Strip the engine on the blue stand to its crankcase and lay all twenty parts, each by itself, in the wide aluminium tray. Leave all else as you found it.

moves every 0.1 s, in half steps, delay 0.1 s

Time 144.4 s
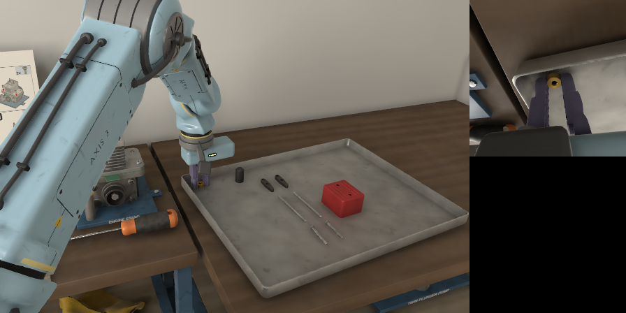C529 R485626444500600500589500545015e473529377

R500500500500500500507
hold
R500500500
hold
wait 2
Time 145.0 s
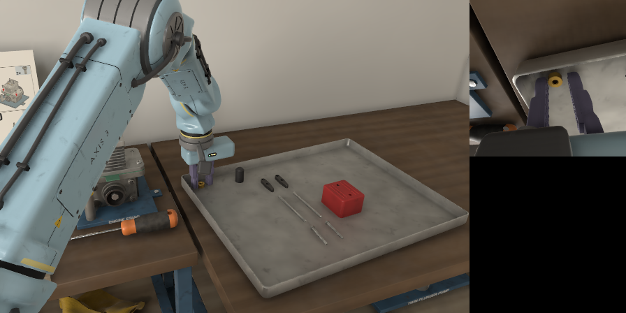C529 R485626444500600500589500545022e473529377

R498486499
R497466498500496500500
R491434496500490500500
R483408493500482500500
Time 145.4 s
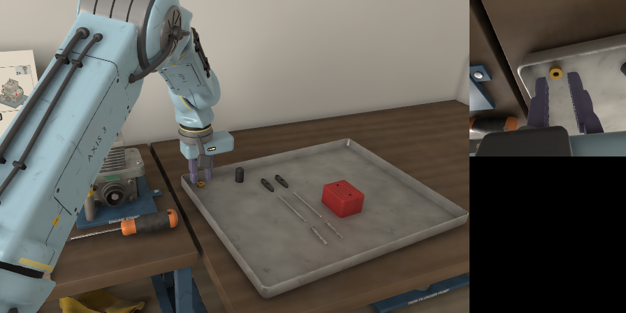C529 R484621443500600500588500547022e472527376

R468392487500474500500
R452390481500468500500
R437394478500464500500
R428402473499462502500
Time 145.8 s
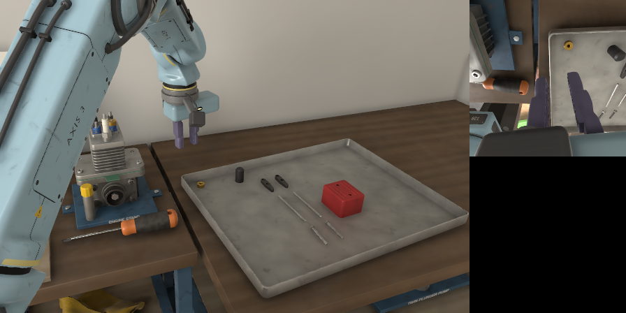C529 R474595440500600500575499566022e466512365

R417410468499462502500
R414420466500464500500
R405432464500464500500
R401450464500468500500
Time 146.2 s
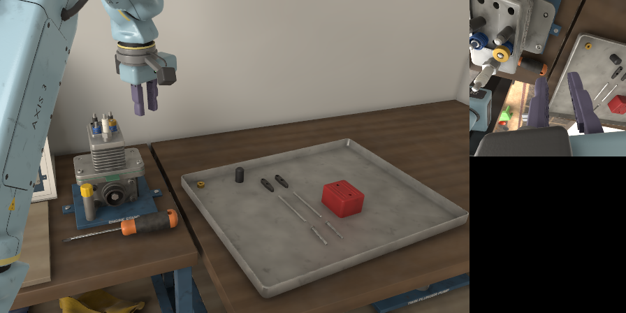C529 R458579433500600501556499583022e460503357

R411478466499474502500
R433502474499482502500
R460524487500488500500
R483530493500494500500
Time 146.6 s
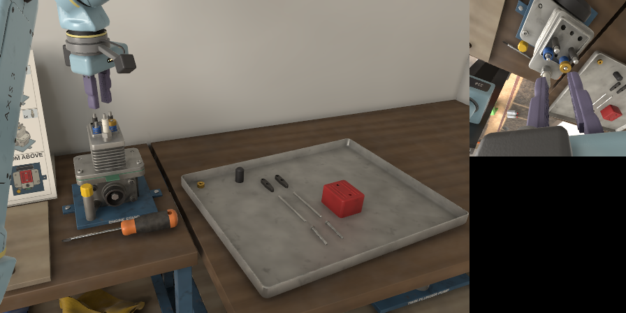C529 R441575427500600500541500591022e453498350

R497520498
R500508500
hold
hold
R500508503
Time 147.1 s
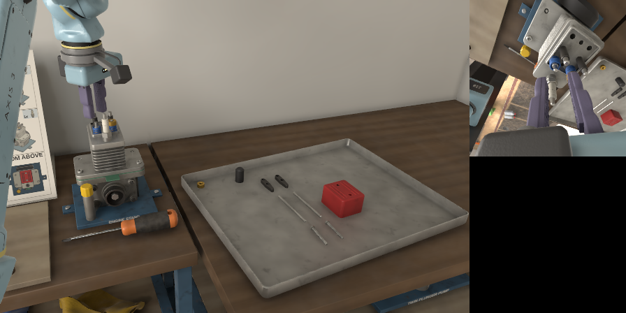C529 R440579426500600500539500592022e453498351

R500518503
R499530502
R500536500
R500530500
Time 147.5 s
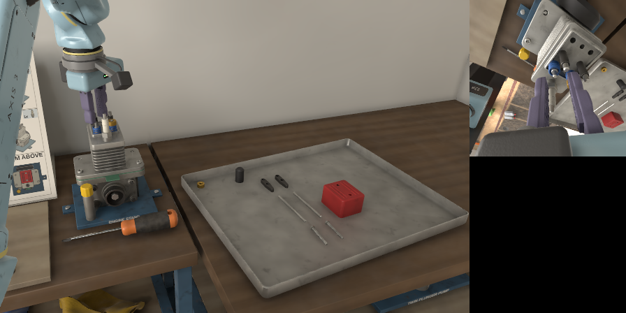C529 R440584427500600500539500592022e453500353

R500520500
R500508503
R502502504498500499490
hold
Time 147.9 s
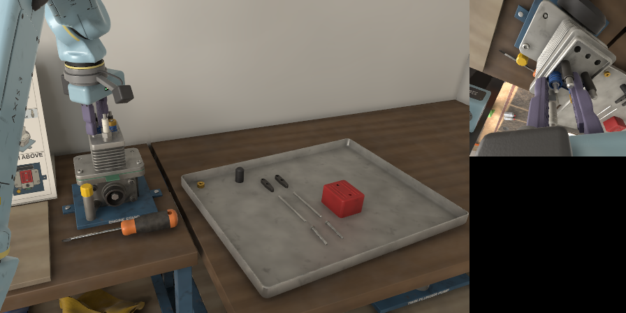C529 R440587427500600500539500592022e453501354

hold
R500500500502500501495
Re507500500
R500500500500500500500
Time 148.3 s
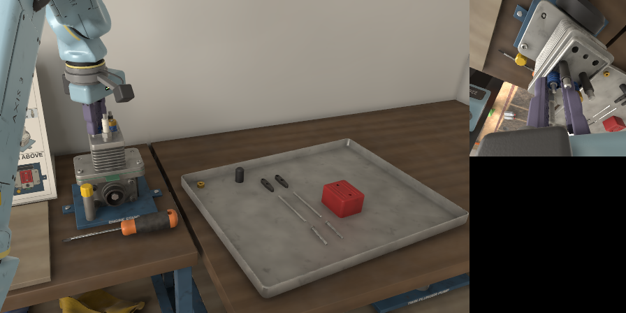C529 R440587427500600500539500592014e453501355

hold
hold
R500490500
R500478500
